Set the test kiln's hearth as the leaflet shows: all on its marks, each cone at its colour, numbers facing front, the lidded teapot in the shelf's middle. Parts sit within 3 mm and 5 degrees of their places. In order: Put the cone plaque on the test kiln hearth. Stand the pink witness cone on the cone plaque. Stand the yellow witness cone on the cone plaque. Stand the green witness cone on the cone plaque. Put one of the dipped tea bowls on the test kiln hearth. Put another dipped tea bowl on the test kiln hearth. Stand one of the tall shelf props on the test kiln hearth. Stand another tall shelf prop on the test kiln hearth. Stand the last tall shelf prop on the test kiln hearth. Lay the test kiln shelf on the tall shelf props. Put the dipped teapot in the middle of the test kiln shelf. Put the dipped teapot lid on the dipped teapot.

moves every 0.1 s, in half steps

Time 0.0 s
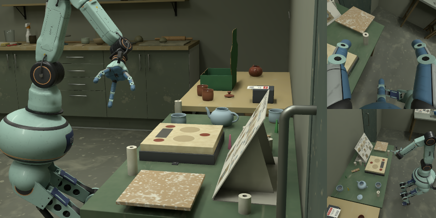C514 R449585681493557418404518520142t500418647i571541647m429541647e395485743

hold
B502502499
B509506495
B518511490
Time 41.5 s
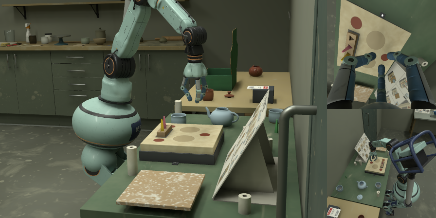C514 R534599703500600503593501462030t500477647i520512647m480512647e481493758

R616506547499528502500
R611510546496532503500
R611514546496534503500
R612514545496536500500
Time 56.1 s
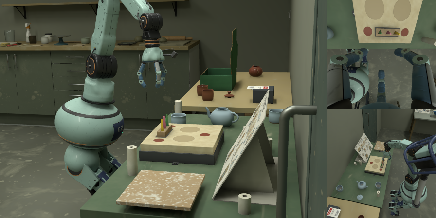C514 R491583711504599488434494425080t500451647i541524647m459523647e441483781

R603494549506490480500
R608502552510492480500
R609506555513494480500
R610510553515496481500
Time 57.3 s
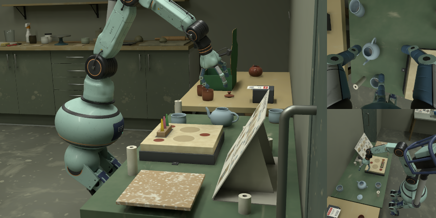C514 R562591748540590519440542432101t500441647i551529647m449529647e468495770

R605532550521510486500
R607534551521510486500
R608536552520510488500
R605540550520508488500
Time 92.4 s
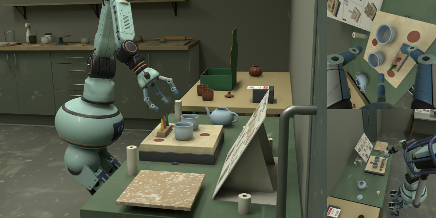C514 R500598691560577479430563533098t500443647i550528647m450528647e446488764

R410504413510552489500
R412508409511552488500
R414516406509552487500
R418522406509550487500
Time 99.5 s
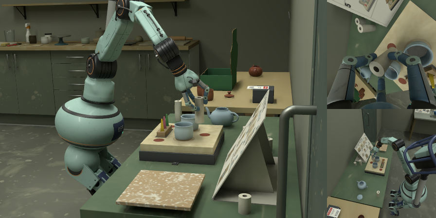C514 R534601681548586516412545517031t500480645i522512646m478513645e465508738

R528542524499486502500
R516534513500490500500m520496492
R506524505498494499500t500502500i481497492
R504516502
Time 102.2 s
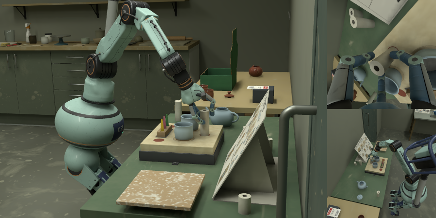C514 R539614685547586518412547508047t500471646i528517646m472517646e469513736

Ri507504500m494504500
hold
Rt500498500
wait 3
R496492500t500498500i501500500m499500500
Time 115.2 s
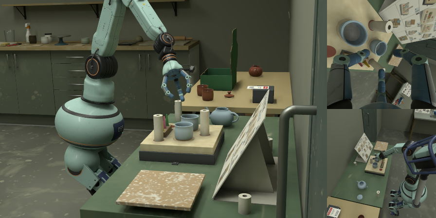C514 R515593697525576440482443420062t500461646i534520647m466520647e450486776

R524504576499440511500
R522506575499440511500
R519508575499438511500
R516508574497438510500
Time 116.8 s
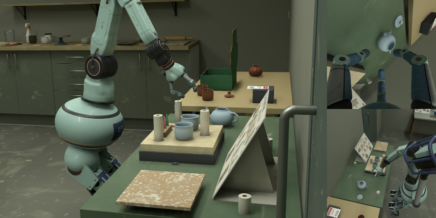C514 R526603766556579526578440516062t500461646i534520647m466520647e445484781

R493526578508436506500
R487530577510438507500
R479536575511440510500
R471538568512444511500
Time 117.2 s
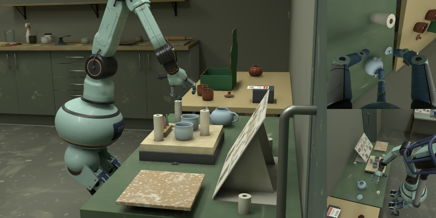C514 R521609784532579552567442546062t500461646i534520647m466520647e455488776

R465538558512450511500
R463536546511460513500
R467530533510472512500
R476520519507484508500
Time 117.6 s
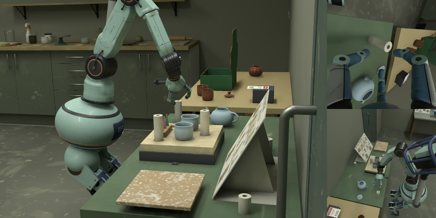C514 R513616793511576564558443558062t500461646i534520647m466520647e466493773

R486512511504492505500
hold
hold
hold
R496504507t500502500i497498499m503498499
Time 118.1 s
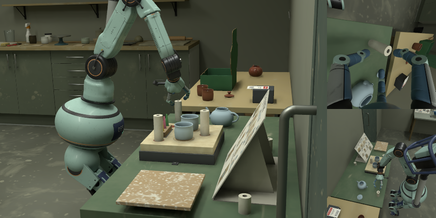C514 R512617794508575565557443559062t500461646i534520647m466520647e467494772

R494508515499498502500t500507499i490494498m509495498
R496516525t500503499i495497499m504497499
R497524532t500499501i501501501m499501501
R498530535t500497501
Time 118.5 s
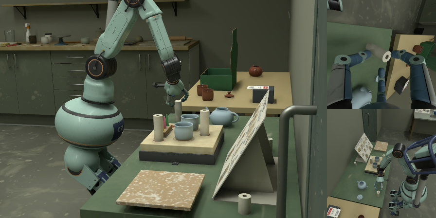C514 R511621799507576565557444560052t500465646i528517646m471517646e470495773

R501532532i504502501m497502501
R502530526
R502524522
R502520517
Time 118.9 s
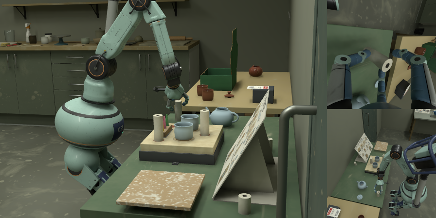C514 R511627805507576565557444560058t500463647i532519647m468519647e475499774

R502514513
R501510507
R500506504
R501504503
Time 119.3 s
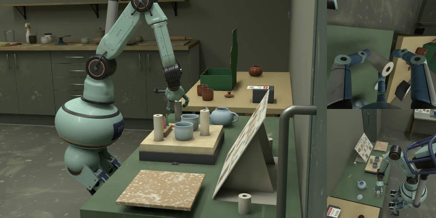C514 R511630807507576565557444559058t500463647i532519647m468519647e478500774

hold
hold
hold
Rt500512500i489494500m510494500
hold
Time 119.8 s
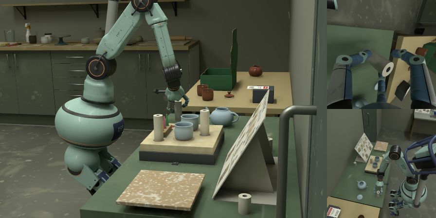C514 R511630807507576565557444559048t500469647i528516647m472516647e478500774

Rt500513500i489493500m511494500
Rt500509499i492495499m501499499
Rt500504498i495497497m506495497
Rt500508495i491495494m514490493
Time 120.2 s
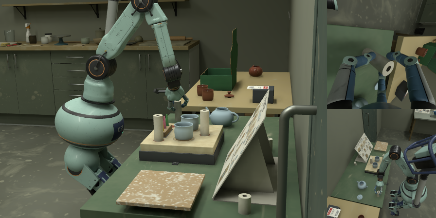C514 R511630807507576565557444559035t500475647i519510646m475515647e478500774

Rt500511494i488494493m520487490
Ri490496495m518489491
R500496500t500507497i496501499m512492495
R500490500
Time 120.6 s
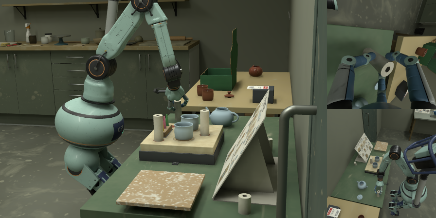C514 R511629807507576565557444559033t500475646i519509644m476514646e478500774

R500480500m512491495
R500470500i494501499m511491495
R500460500
R498454499t500509497i492500498m513490494
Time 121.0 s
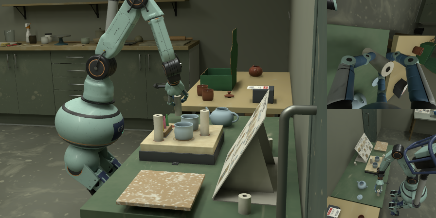C514 R511622807507576565557444560033t500475646i518510645m476514646e472496776

R498456499t500510496i491499497m515489493
R500466500t500511496i490498496m517488492
R500478500502500501500i490499496
Rm517487492
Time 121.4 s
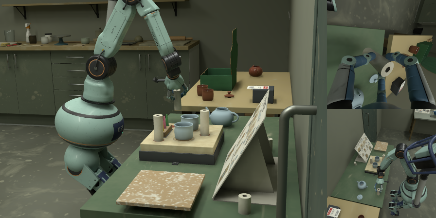C514 R511616807507576565558444559032t500476646i517510644m476514646e466492777

Rm516488493
hold
hold
Ri492499497m517487491
R501496498
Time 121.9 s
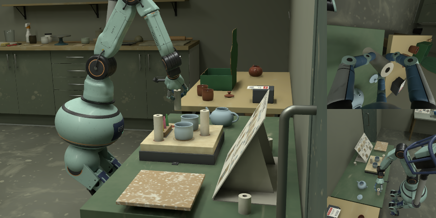C514 R511616807507575565558444559032t500476646i517510644m475514647e466492777

R501482489500504500500
R500468475500510500500
R495454450498520499500i492500498
R490446427497528501500
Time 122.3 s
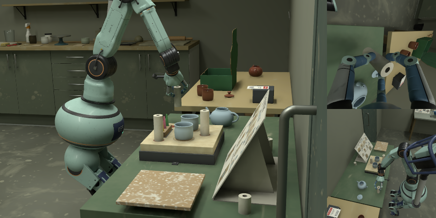C514 R511610801513576564562444554032t500476646i517510644m475514646e459489778

R488450406497536501500
R488460392497542501500
R487470383498546504500
R487480383498548504500
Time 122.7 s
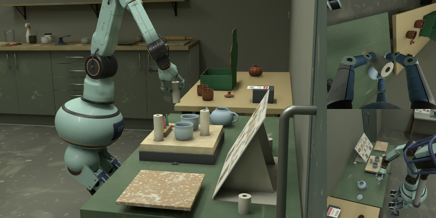C514 R509600778530577556577445534032t500476646i517510645m475514646e447485778

R486486380496552503500
R487492378496552503500t499511495i493500497
R488500376496552503500
R488508381496550503500
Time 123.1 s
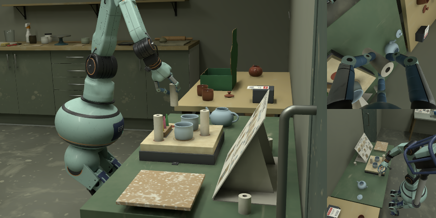C514 R507598755546578542584446507032t500476646i517510645m475514646e446485776

R486514384498546504500t499511495i494501498
R487518394498540504500
R490526411498532504500
R491530430497524501500
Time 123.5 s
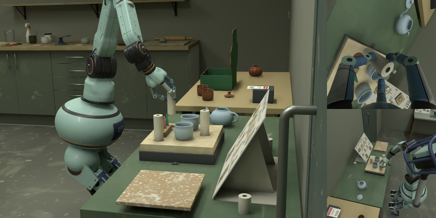C514 R505602730555579526583448480032t500476645i517511645m475514646e448487767

R495532453497516501500
R498528470499512502500
R498522483
R497514492
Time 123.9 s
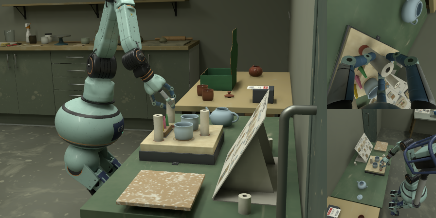C514 R504609720557580519581449471032t500476645i517511645m475514646e451490760

R499506497500502500500
hold
hold
hold
hold
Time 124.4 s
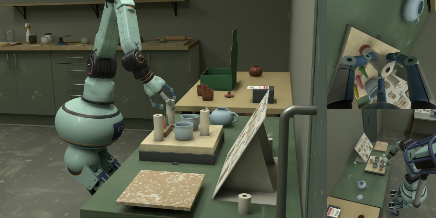C514 R504609720557580518581449471032t500476645i517511645m475514646e451490759

R499502502
R498506504
R496508503498500499500t499510496i495501499
R496510503
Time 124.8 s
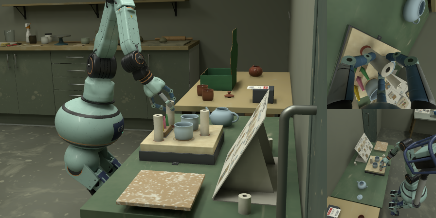C514 R503611721557580518581449471032t500476645i518511645m475514646e451491759

R497510501
R500510500
R500508500
R499506502
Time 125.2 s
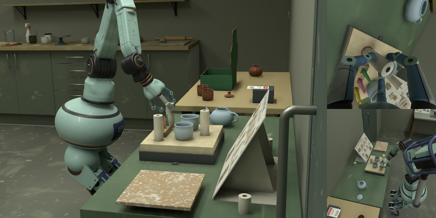C514 R503613721557580518581448471033t500476645i518511645m476514646e452491757

hold
hold
Rt499511496i496498499m516485491
hold
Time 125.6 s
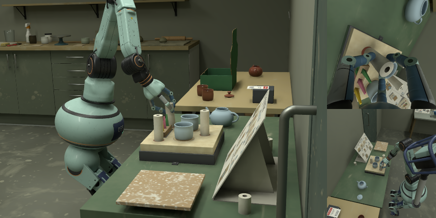C514 R503613721557580518581448471032t500475646i516512645m478514645e452491757

R500500500501500498500t499509497i497499499m512489494
Rt500503499i499500500m504496499
Rt500499500i501501500m499501501
Rt500497499i502502499m497501500
